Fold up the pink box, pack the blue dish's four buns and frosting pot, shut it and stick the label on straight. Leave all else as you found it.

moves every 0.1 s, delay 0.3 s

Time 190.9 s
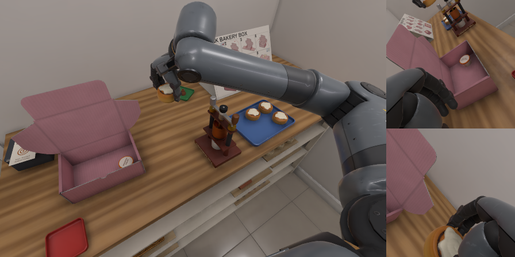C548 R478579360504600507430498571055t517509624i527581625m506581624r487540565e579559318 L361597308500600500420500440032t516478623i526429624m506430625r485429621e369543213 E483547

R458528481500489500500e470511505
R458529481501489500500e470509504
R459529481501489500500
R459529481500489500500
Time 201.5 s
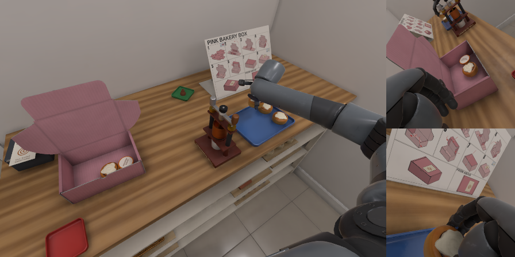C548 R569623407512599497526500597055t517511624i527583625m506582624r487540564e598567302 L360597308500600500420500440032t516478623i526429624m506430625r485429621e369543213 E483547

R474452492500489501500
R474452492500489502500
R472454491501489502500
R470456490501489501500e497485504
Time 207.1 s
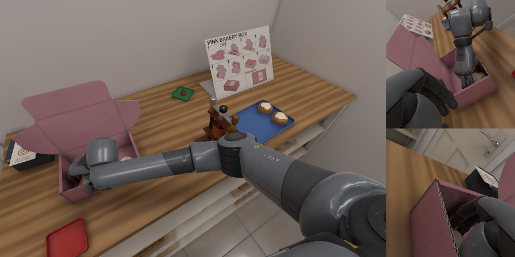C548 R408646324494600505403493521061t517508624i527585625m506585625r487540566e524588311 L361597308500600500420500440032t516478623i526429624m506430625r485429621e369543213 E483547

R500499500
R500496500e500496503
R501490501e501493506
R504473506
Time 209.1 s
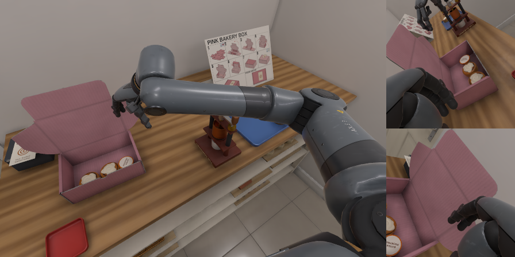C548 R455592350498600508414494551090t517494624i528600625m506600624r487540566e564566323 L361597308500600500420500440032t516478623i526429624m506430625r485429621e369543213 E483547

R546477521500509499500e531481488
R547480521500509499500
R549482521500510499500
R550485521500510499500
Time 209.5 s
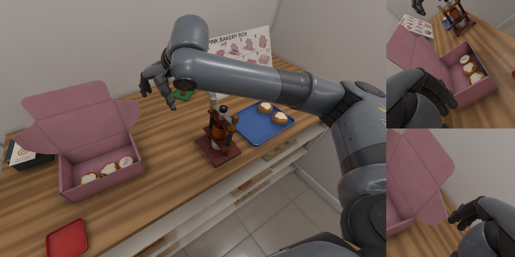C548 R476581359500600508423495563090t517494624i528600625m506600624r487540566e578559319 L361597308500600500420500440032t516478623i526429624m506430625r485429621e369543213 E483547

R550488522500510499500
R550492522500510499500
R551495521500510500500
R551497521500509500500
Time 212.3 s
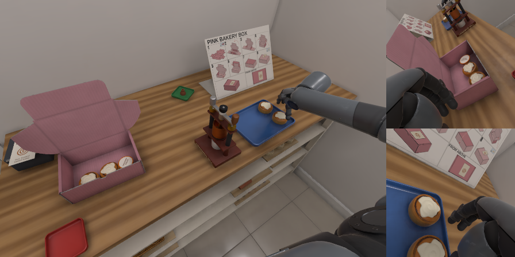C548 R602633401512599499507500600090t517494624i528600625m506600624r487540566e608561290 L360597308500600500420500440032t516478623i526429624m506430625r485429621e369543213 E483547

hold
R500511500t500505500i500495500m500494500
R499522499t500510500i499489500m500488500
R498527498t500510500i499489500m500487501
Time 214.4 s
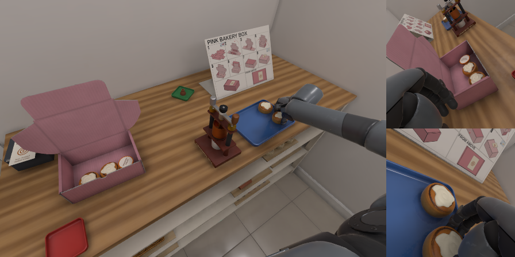C548 R601643400512599499507500600056t517510624i527582625m506581625r487541563e607567291 L360597308500600500420500440032t516478623i526429624m506430625r485429621e369543213 E483547

R487455497499496500500
R478456495500492501500
R470457493500489501500r500500501
R465460491500487501500
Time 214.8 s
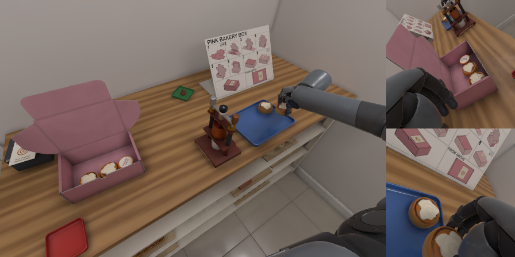C548 R600628400512599499506500600055t517509624i527582625m506581625r487541564e609558289 L360597308500600500420500440032t516478623i526429624m506430625r485429621e369543213 E483547

R462461491500487501500
R462462491500487502500e500479497
R462461491500486502500e499482499
R463461491500486501500
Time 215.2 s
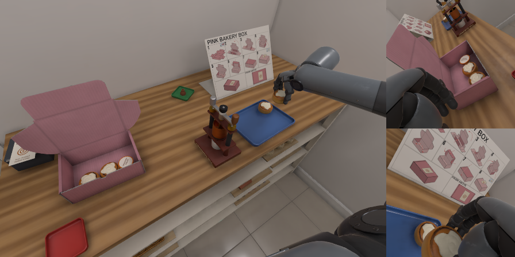C548 R588610398511599502491499600055t517509624i527582625m506581625r487540565e611549287 L360597308500600500420500440032t516478623i526429624m506430625r485429621e369543213 E483547

R462462491500486501500
R462462491500486502500
R461464491500486502500
R459468489500486501500
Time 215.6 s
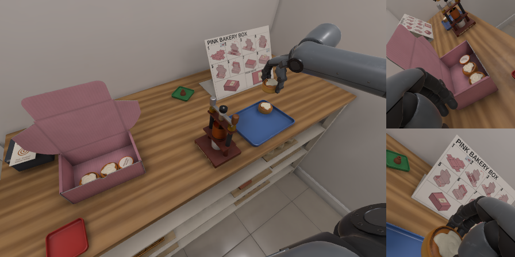C548 R572593394509600504471499596055t517509624i527581625m506581625r487540565e611542286 L360597308500600500420500440032t516478623i526429624m506430625r485429621e369543213 E483547

R456472488500486501500
R453476487500486501500
R451482485500486501500
R450488484500486501500
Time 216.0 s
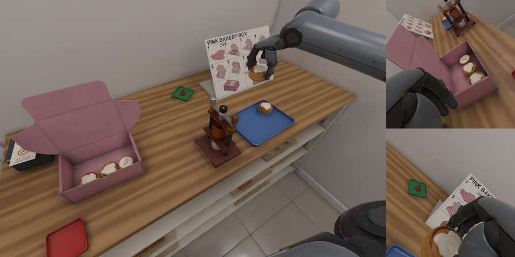C548 R554578391506600506451497587055t517510624i527581625m506581625r487540565e609542290 L360597308500600500420500440032t516478623i526429624m506430625r485429621e369543213 E483547

R449493484500487500500
R449497483500487500500e483508521 Le500501500
R449499483500487501500e482508520
R448501482500487501500e480510521
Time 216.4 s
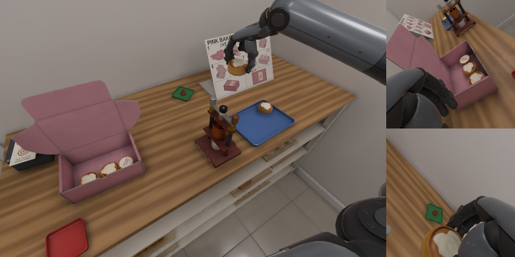C548 R533570385503600507434497575055t517510624i527581625m506581625r487540565e604545297 L361597308500600500420500440032t516478623i526429624m506430625r485429621e369543213 E483547

R449503482500487500500e476509522
R449506482500487500500
R450507482501487501500
R451510482501487501500
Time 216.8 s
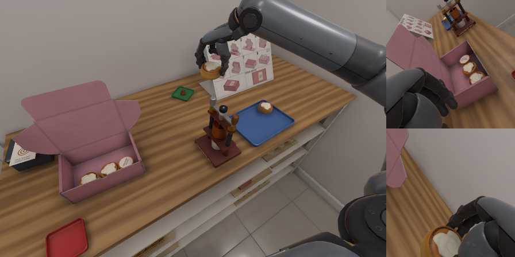C548 R510569378502600508421497561055t517510624i527581625m506581625r487540565e596549307 L360597308500600500420500440032t516478623i526429624m506430625r485429621e369543213 E483547

R451513482501487501500
R452516481501488501500
R452518482501488501500
R453521482501487501500
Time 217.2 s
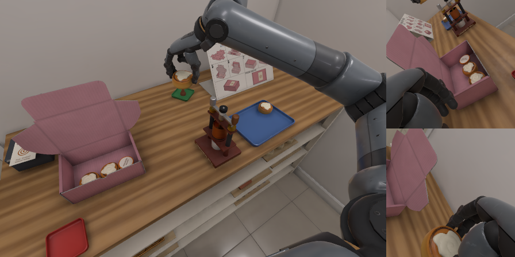C548 R488573371500600509410496544055t517510624i527581625m506581625r487540565e585554315 L361597308500600500420500440032t516478623i526429624m506430625r485429621e369543213 E483547

R455523482501487501500e471511509
R456524482502488501500e470509508
R456525482502488501500
R456526481502487501500
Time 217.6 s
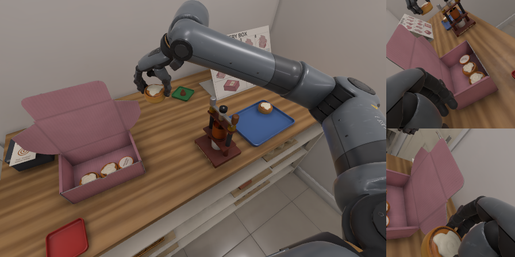C548 R467581363498600510404495526055t517510624i527581625m506581625r487540565e572559321 L361597308500600500420500440032t516478623i526429624m506430625r485429621e369543213 E483547

R456526482502488501500
R456525482502488501500
R456525482501488501500
R456526482501488501500
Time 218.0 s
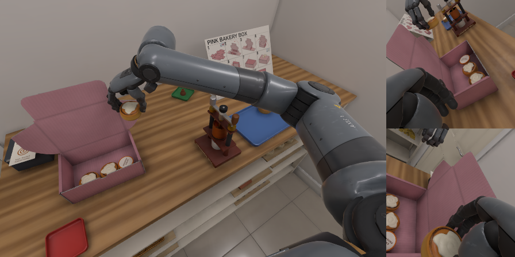C548 R447591355495599511400494508055t517510624i527581625m506581625r487540565e558563324 L360597308500600500420500440032t516478623i526429624m506430625r485429621e369543213 E483547

R456526482502488501500
R456526482502487501500
R458526483502488501500
R464532488502491502500
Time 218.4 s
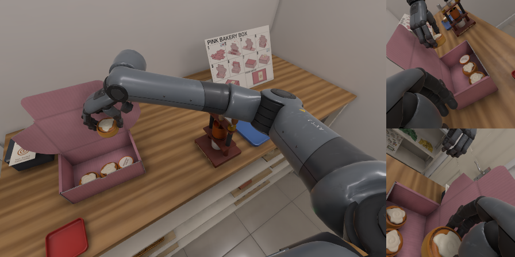C548 R428603348493599512401494489055t517510624i527581625m506581625r487540565e541568324 L361597308500600500420500440032t516478623i526429624m506430625r485429621e369543213 E483547

R473536492501493501500
R486524497
R496508500500499501500
R501500501
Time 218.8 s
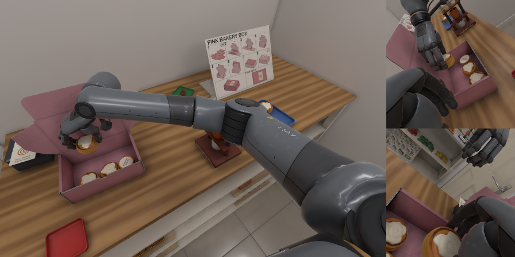C548 R410615341490599513404494472055t517510624i527581625m506581625r487540565e523571320 L361597308500600500420500440032t516478623i526429624m506430625r485429621e369543213 E483547

hold
hold
hold
R499515501e497502498
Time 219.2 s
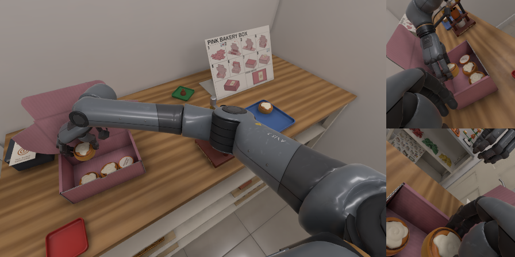C548 R406621340489599512405493469055t517510624i527581625m506581625r487540565e518573317 L361597308500600500420500440032t516478623i526429624m506430625r485429621e369543213 E483547

R497530503
R497537504
R497536503
R498530502
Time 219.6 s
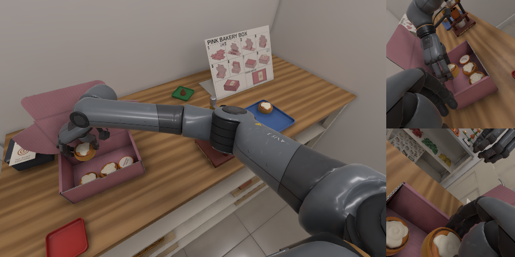C548 R406624341489599512405493469055t517510624i527581625m506581625r487540565e518573317 L361597308500600500420500440032t516478623i526429624m506430625r485429621e369543213 E483547

R498523501
R500518500
R500515500
R500509500501500500500
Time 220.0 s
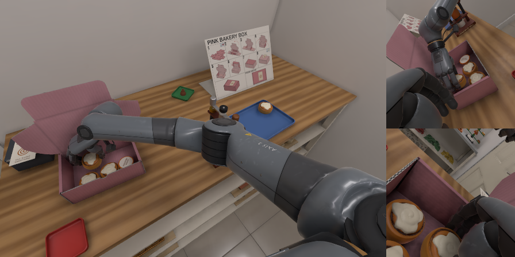C548 R405639342489599512405493469055t517510624i527581625m506581625r487540565e513578312 L361597308500600500420500440032t516478623i526429624m506430625r485429621e369543213 E483547

hold
hold
hold
Rt500499500i500501500m500502500r500500501
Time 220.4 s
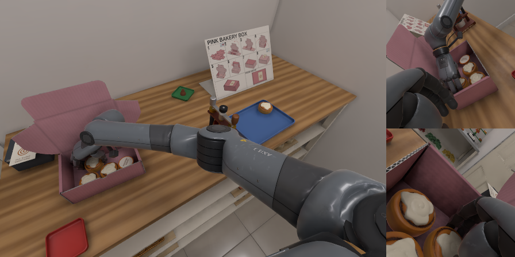C548 R404645342488599512405493469055t517510624i527581625m506581625r487540565e511580310 L360597308500600500420500440032t516478623i526429624m506430625r485429621e369543213 E483547

Rt500493501i501508501m500509501
Rt500486500i501515500m500516500r500500501
Rt500486500i501516500m500517500
Rm500511499
hold
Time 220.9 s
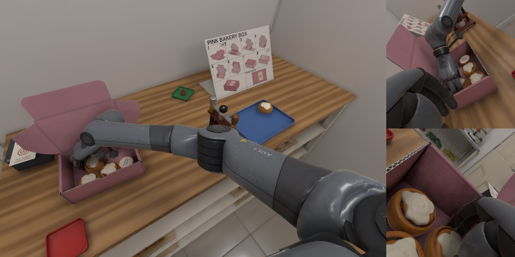C548 R404645342489598513405493469057t517509624i527582625m506582625r487540566e511580310 L360597308500600500420500440032t516478623i526429624m506430625r485429621e369543213 E483547

R500498500
R500495500
R504482499
R510463497e524489519
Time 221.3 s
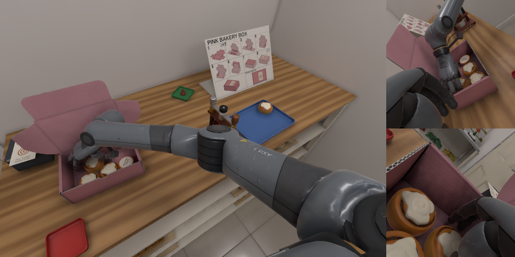C548 R405645342489598513405493469090t517493624i528600625m506600625r487540566e511580310 L361597308500600500420500440032t516478623i526429624m506430625r485429621e369543213 E483547

R514451496
R517447497
R522451501499503500500
R529459510498507499500
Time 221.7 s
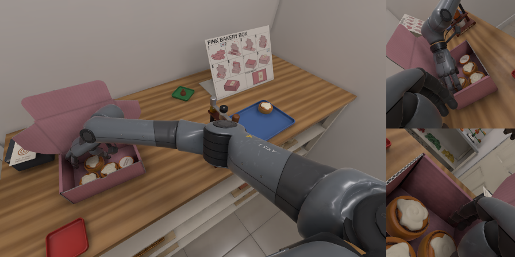C548 R406637341488598513405493469090t517493624i528600625m506600625r487540566e517578314 L361597308500600500420500440032t516478623i526429624m506430625r485429621e369543213 E483547

R536465517498511499500
R540469521498513499500
R541472523498513499500
R541472523498513499500e536488506
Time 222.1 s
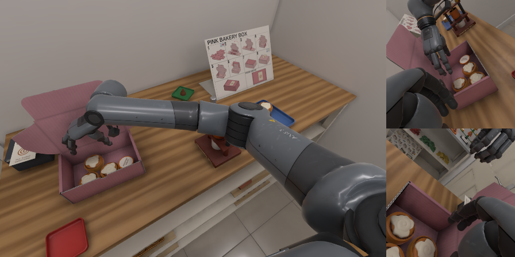C548 R416617343489599513404493474090t517493624i528600625m506600625r487540566e529572321 L361597308500600500420500440032t516478623i526429624m506430625r485429621e369543214 E483547

R540472523498513500500e535487504
R540472523498513499500
R541472523498513499500
R541472524498514499500
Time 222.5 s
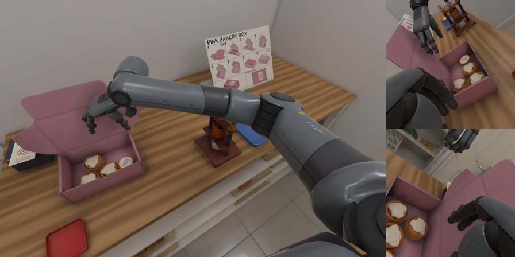C548 R433604352493599513400493493090t517493624i528600625m506600625r487540566e546568324 L360597308500600500420500440032t516478623i526429624m506430625r485429621e369543213 E483547

R541472524498514499500
R541473523498513499500
R542474522498513499500
R542476523499514499500
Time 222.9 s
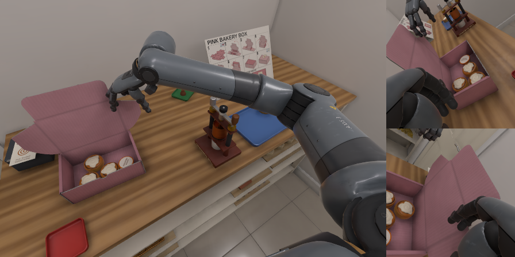C548 R451592362495599511401494514090t517493624i528600625m506600625r487540566e560563324 L360597308500600500420500440032t516478623i526429624m506430625r485429621e369543213 E483547

R543478524499514499500e525484493
R545481524499514500500
R546484524499514500500
R547488524499514499500
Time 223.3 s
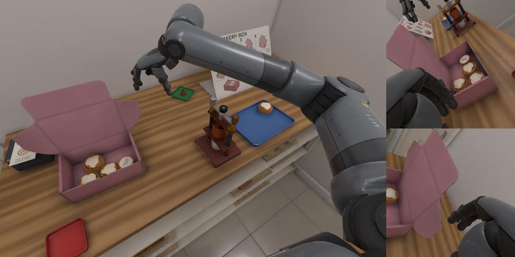C548 R469581371498600510406495534090t517493624i528600625m506600625r487540566e571558322 L361597308500600500420500440032t516478623i526429624m506430625r485429621e369543213 E483547

R549491524499514499500
R549493523500513500500
R549495523500513500500
R549498523500514500500
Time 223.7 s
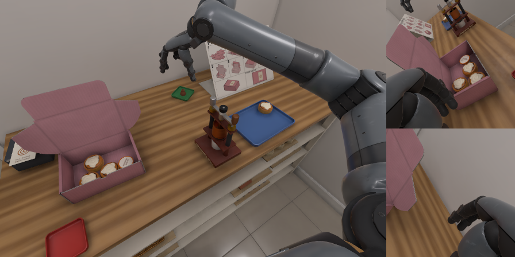C548 R490573382501600508415496553090t517493624i528600625m506600625r487540566e581553318 L360597308500600500420500440032t516478623i526429624m506430625r485429621e369543213 E483547

R549500523500514500500e517493488
R549502522500514499500e515493488
R549506522500514499500e513495489
R549510522500514499500
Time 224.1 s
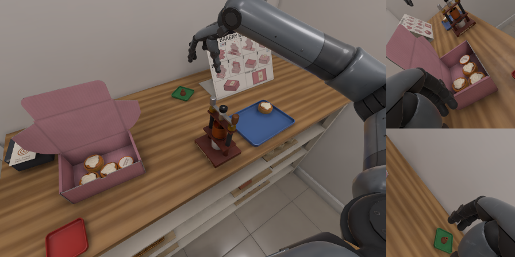C548 R508571390502600508426496567090t517493624i528600625m506600625r487540566e590551312 L360597308500600500420500440032t516478623i526429624m506430625r485429621e369543213 E483547

R548515520500515499500
R546521518500516499500
R543527517500515499500
R541531516500515499500
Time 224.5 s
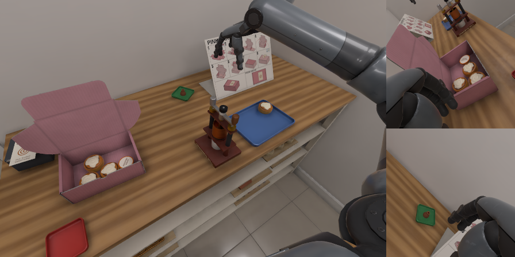C548 R533574400504600507444497583090t517493624i528600625m506600625r487540566e596549307 L360597308500600500420500440032t516478623i526429624m506430625r485429621e369543213 E483547

R540534514500515499500
R539536513499515499500
R538537513499515498500
R537538513500516498500
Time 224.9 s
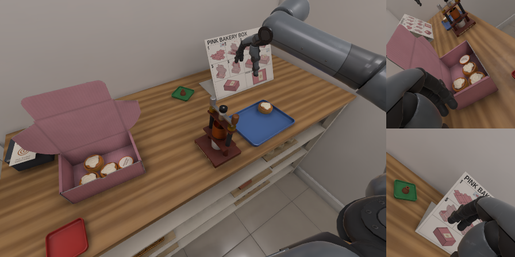C548 R552585407507600505464498593090t517493624i528600625m506600625r487540566e599551303 L360597308500600500420500440032t516478623i526429624m506430625r485429621e369543213 E483547

R537537513500515498500e498509500
R537537513500515499500e495511504
R536537513500515499500
R533541511500514499500
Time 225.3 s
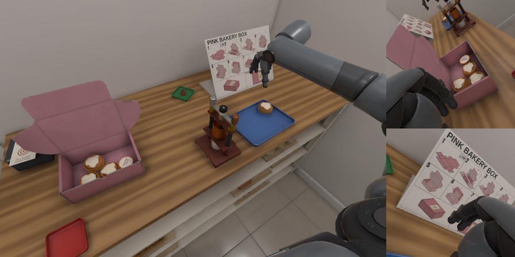C548 R569601413510600502487499599090t517493624i528600625m506600625r487540566e600556303 L360597308500600500420500440032t516478623i526429624m506430625r485429621e369543213 E483547

R526544509500510499500
R516550505500506499500
R506542502
R500521500
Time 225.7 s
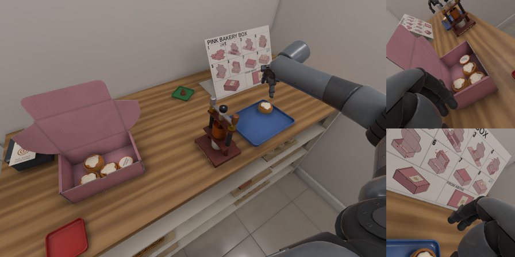C548 R585617417511599499508500600090t517493624i528600625m506600625r487540566e596562305 L360597308500600500420500440032t516478623i526429624m506430625r485429621e369543213 E483547

hold
hold
R500499500
hold
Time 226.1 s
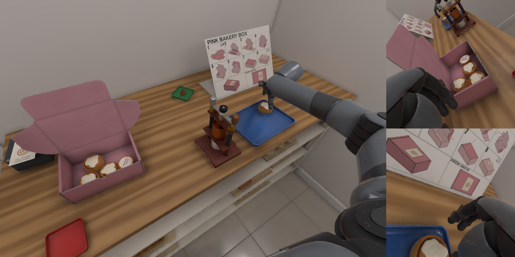C548 R589633418512599498514500599090t517493624i528600625m506600625r487540566e592570306 L360597308500600500420500440032t516478623i526429624m506430625r485429621e369543213 E483547

hold
R500511500t500505500i500496500m500494500
R501522500t500511500i499490500m500489500
R501527500t500511500i499490500m500488500
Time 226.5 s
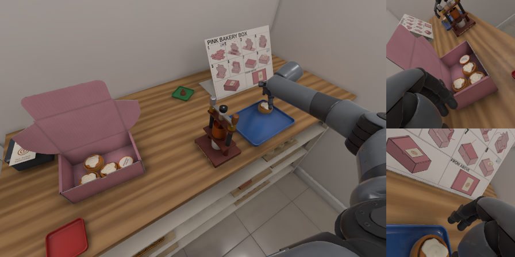C548 R589633419512599498513500599090t517493624i528600625m506600625r487540566e592570307 L360597308500600500420500440032t516478623i526429624m506430625r485429621e369543213 E483547

R501524501t500509499i499491499m500489500
R500516501t500503500i500498500m500495500
Rt500504500i500497500m500496500
Rt500502500i500499500m500499500
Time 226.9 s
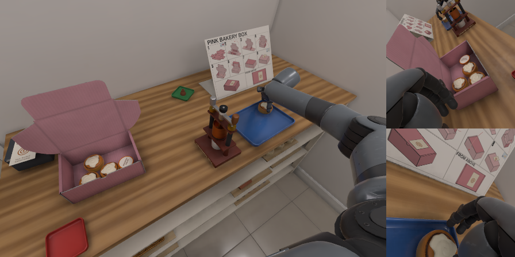C548 R589641419512599498513500599071t517503624i528591625m506590625r487540566e590573307 L361597308500600500420500440032t516478623i526429624m506430625r485429621e369543213 E483547

Rt500503500i500498500m500499500r500500498
Rt500503500m500499500r500500497
Ri500499500
Rm500498500r500501498
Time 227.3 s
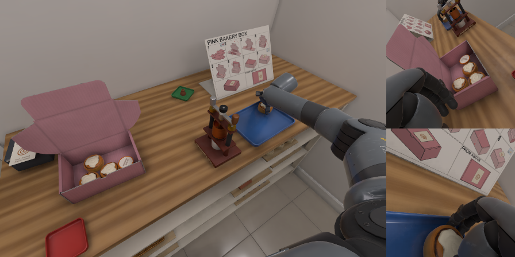C548 R589645419512599498513500599062t517507624i527587625m506585625r487540566e588575308 L360597308500600500420500440032t516478623i526429624m506430625r485429621e369543213 E483547

Rt500502500i500498500
Rt500503500
Rm500498500r500500499
Ri500498500
R500499500
R500491499t500502500m500498500
R500481499
R500470500r500500501e510484498
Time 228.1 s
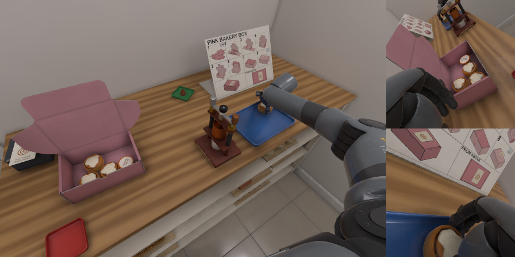C548 R589645419512599498513500599057t517510624i527584625m506583625r487541562e588575308 L360597308500600500420500440032t516478623i526429624m506430625r485429621e369543213 E483547

R499462499t500501500e512480498
R495456498500498500500r500500502
R488455496500496500500
R479455493500492501500
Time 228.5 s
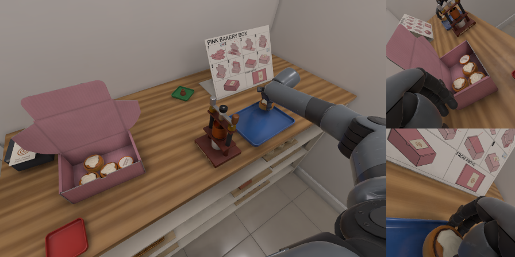C548 R589637419512599498513500599056t517511624i527584625m506582625r487541562e591571307 L360597308500600500420500440032t516478623i526429624m506430625r485429621e369543213 E483547

R471457490500489501500r500499501
R467459488500487501500
R464460488500486501500
R463460488500486501500r500500501
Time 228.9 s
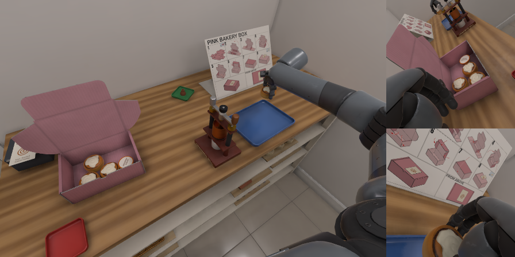C548 R584618417512599500507500600056t517510624i527584625m506581625r487541564e597563305 L360597308500600500420500440032t516478623i526429624m506430625r485429621e369543213 E483547

R463461488500486501500e502482500
R464461488500486502500e501483500
R464461488500486502500
R463462487500486501500
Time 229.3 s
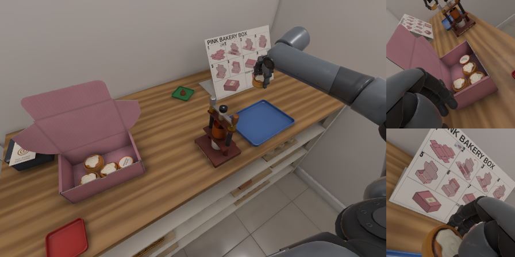C548 R569601413510599502487499599056t517510624i527584625m506581625r487540565e600556303 L360597308500600500420500440032t516478623i526429624m506430625r485429621e369543213 E483547

R462464487500486501500
R459467485500485502500
R456471484500485502500
R454477482500485501500
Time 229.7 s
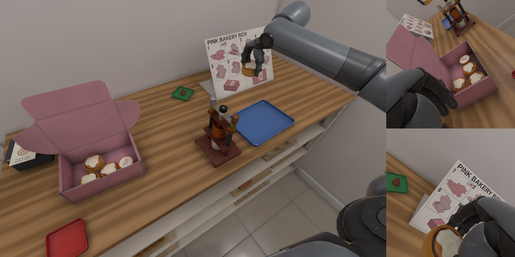C548 R553585408508600505467498594055t517510624i527583625m506581625r487540566e599551304 L360597308500600500420500440032t516478623i526429624m506430625r485429621e369543213 E483547

R453484480500485500500
R452489479500486500500
R450494478500486501500
R450498478500486501500e485502512
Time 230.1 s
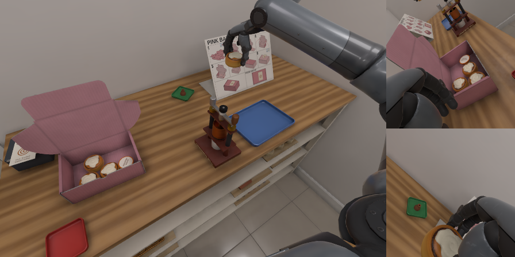C548 R534572401505600507447497585055t517510624i527583625m506581625r487540566e596549307 L360597308500600500420500440032t516478623i526429624m506430625r485429621e369543213 E483547

R451500478500486500500e483500513
R451502477500486500500
R451505477500486500500
R452508477501486500500
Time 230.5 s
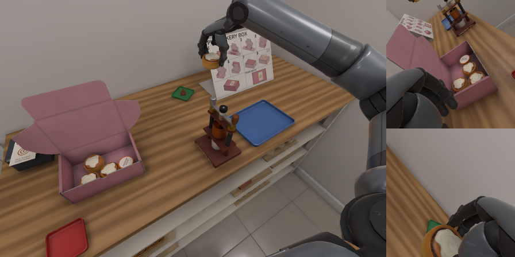C548 R513569393503600508430496571055t517510624i527583625m506581625r487540566e590550312 L360597308500600500420500440032t516478623i526429624m506430625r485429621e369543213 E483547

R453512477501486501500
R454515477502487501500
R455518477503487500500
R456522477503486500500
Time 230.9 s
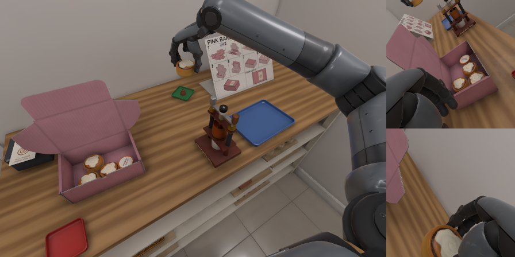C548 R491571383502600509417497555055t517510624i527583625m506581625r487540566e581552318 L361597308500600500420500440032t516478623i526429624m506430625r485429621e369543213 E483547

R457526477503487501500e479512506
R460529478503487501500
R462531477504487501500
R463533478504488501500
